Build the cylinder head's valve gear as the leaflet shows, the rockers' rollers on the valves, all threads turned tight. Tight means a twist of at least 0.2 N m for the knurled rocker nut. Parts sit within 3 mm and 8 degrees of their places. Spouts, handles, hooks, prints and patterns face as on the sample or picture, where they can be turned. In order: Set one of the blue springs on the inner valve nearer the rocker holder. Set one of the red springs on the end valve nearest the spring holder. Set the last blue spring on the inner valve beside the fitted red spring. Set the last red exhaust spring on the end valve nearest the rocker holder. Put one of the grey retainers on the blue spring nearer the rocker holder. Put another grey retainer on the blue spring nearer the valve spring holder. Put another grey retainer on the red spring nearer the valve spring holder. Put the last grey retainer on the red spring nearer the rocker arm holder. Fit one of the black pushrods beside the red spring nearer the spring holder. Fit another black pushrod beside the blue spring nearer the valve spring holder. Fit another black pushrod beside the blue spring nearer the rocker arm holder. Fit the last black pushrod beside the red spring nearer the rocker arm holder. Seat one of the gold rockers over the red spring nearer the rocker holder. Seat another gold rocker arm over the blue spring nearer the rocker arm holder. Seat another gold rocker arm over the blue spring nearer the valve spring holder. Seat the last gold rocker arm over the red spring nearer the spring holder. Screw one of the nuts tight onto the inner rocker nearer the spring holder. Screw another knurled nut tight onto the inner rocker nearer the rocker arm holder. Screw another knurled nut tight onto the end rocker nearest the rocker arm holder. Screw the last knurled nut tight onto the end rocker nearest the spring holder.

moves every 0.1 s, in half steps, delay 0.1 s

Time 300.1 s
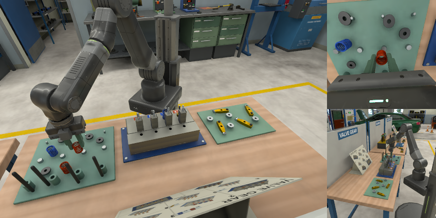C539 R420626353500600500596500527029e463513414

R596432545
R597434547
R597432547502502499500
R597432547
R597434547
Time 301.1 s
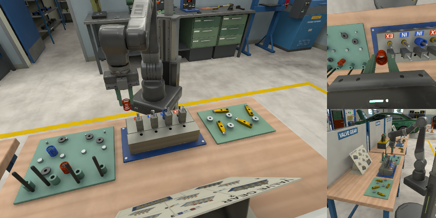C539 R469594376500600499597500525029e486496458

R527538511
R511526506
R504508503
hold
hold
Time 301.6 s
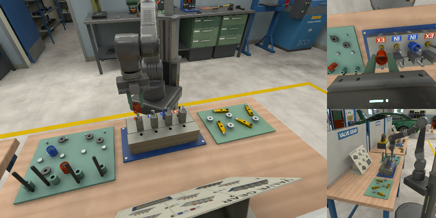C539 R475601379500600500597500525029e487496458

hold
hold
hold
R499500498
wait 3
R499522503
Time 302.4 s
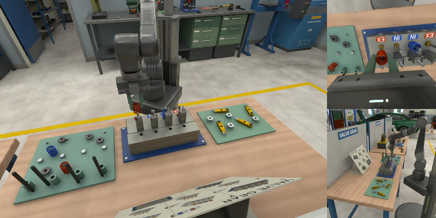C539 R475601378500600500597500525029e487496458

R499546503
R498554501
R500548500
R501536502
R501528502
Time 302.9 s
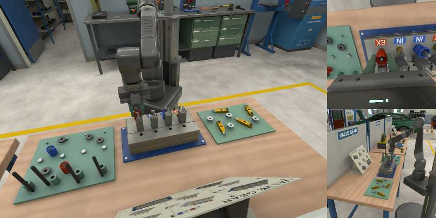C539 R475612378500600500597500525029e487497451

R499522503
R498518501
hold
R500502500
hold
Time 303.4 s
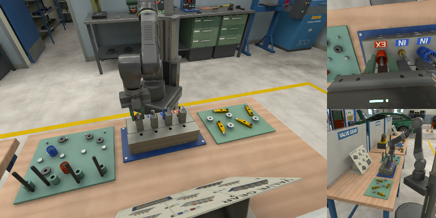C539 R475617378500600500597500525029e487498447

hold
R501500502500502500509
hold
R500500500500500500500
hold
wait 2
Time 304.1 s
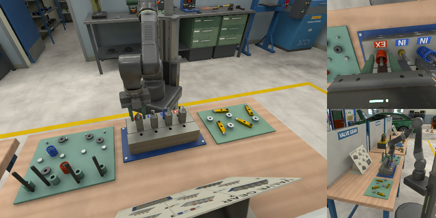C539 R475617378500600500597500524038e487498447

R498484501
R496458502
R486430498500500500503
R471408494
R452412487
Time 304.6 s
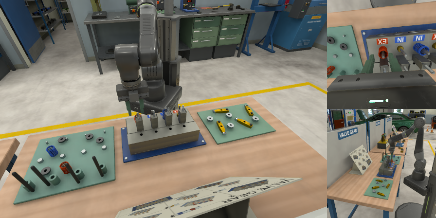C539 R473606378500600500597500524038e487497453

R434438482500498500500
R417476475
R404514470
R394536468
R390542468501498502500
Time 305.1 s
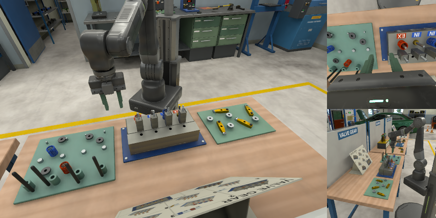C539 R452598372501600500597499525041e483497450

R390544468
R390546468498498501500
R390544468498498501500
R390544468
R390544468499498503500
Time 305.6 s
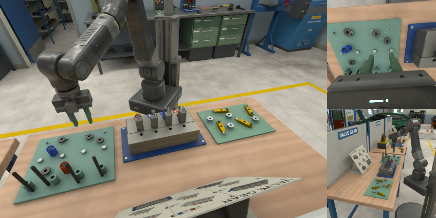C539 R423609363501600500596499527041e470504430

R390544468
R395544470
R402542471500498500500
R420538476
R446536483
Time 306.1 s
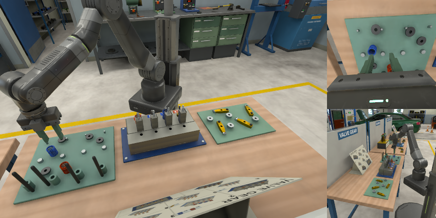C539 R395621354501600500596499528041e452517414

R472526493499500503500
hold
R500500500
hold
hold
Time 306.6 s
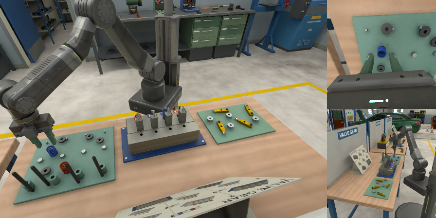C539 R389626353500600500596500528041e447522410

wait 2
R504498503
hold
R503498501
hold
R503498501
R503502501
R503520501
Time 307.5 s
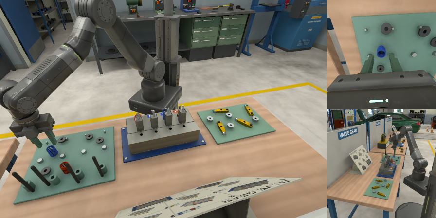C539 R390626353500600500596500528041e447522410

R501540502
R501544502
R501532502
R503516501
hold
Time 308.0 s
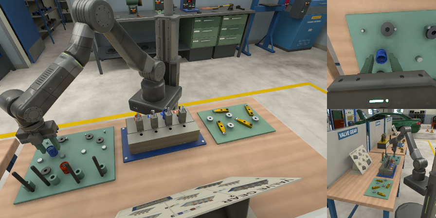C539 R390634353500600500596500528041e445525407

hold
R501496502500500500485
hold
R501498502
hold
hold
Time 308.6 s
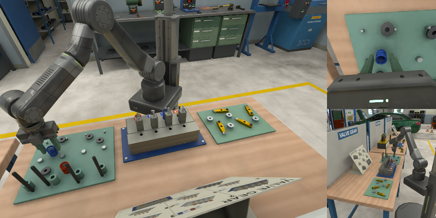C539 R390635353500600500596500528041e445525407

hold
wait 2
R513476505
R528452509
R562440519
R592444527
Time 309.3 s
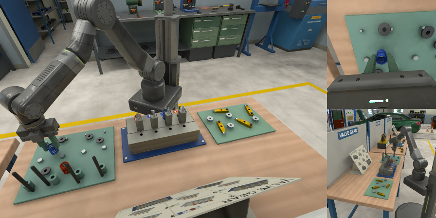C539 R392630353500600500596500528029e448522409

R607444531500502500500
R611446534
R614446535
R614446535
R613446533500502500500
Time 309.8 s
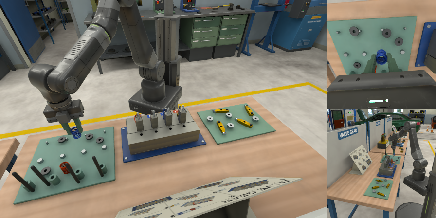C539 R416617361500600500596500528029e466507424

R613446533
R613446533501502497500
R612446536501502497500
R613446533
R614446535
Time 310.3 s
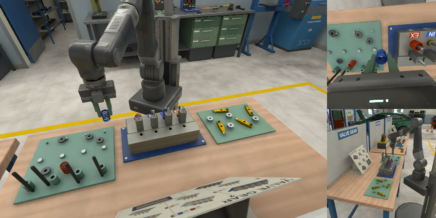C539 R449601370500600500597500526029e481498445

R615456534
R615472534501502497500
R610504532
R597532527502502499500
R568542519
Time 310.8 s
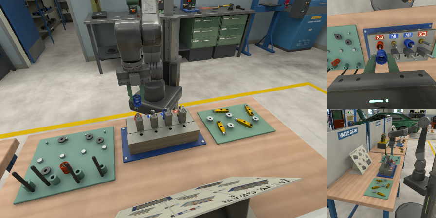C539 R479593379500600500597500525029e487496463

R543538511
R520524506499500498500
hold
hold
hold
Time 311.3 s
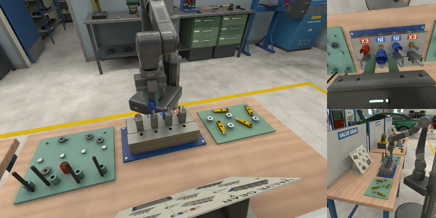C539 R490601382500600500597500525029e488496462

hold
hold
R497500499
hold
R497500499
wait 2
R498524501
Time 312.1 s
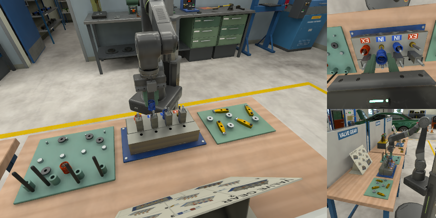C539 R490601382500600500597500525029e488496462

R498546501
R498554501
R500546500
R501536502
R499528503
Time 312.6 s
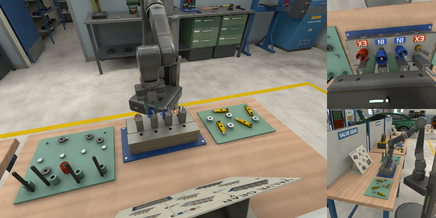C539 R490612382500600500597500525029e489496455

R499522503
R500518500
R500510500
hold
hold
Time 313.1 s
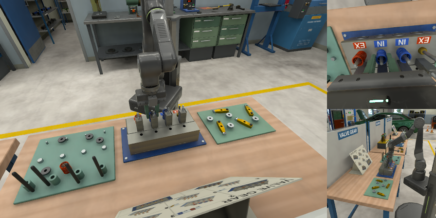C539 R490617382500600500597500525029e490497451

R498500501500500500510
R498500501500500500509
hold
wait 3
R498484501
R497454499500502500500
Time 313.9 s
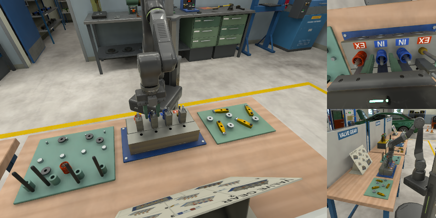C539 R490617382500600500597500525038e490497451

R489422494500506500503
R477400489500512500500
R460410477500522500500
R439440464500532500500
R419472450500542500500
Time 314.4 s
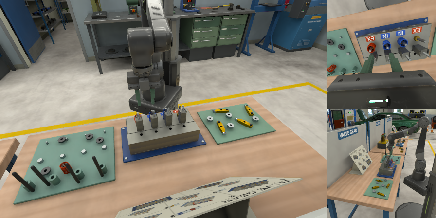C539 R483596378500600500599500512041e488496461

R400492438500552500500
R392506434500556500500
R391520432501556502500
R392530434501556502500
R392538436499556503500
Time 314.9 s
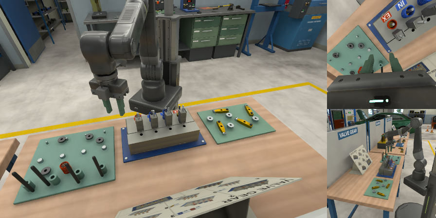C539 R459595363501600500595499470041e484498444

R393542437498556501500
R395544437498556501500
R395544437498556501500
R398546437499554503500
R407558444501550502500
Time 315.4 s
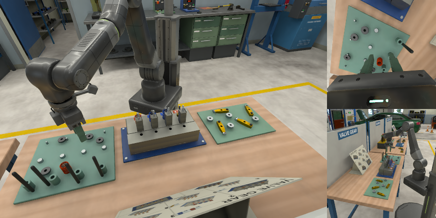C539 R428607344501600500564499423041e471508420

R422574452500542500500
R444576465498530501500
R466562479498518501500
R486540489499510503500
R496518497
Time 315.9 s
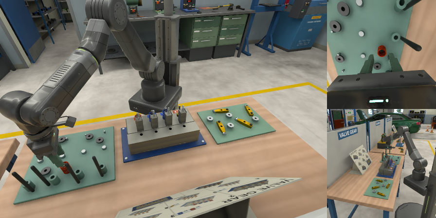C539 R412624334501600500539500408041e458523403

hold
hold
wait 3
R502498504
hold
hold
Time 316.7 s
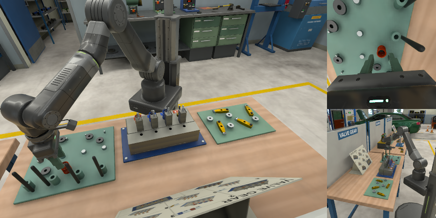C539 R412626334500600500538500407041e458524402

hold
R501520502
R501542502
R501544502
R501530502
R502514504
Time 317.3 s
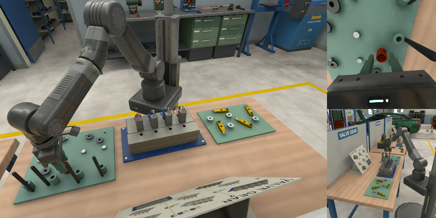C539 R412633334500600500538500407041e457526399

hold
R501500502
R500500500500500500485
hold
R501498502
hold
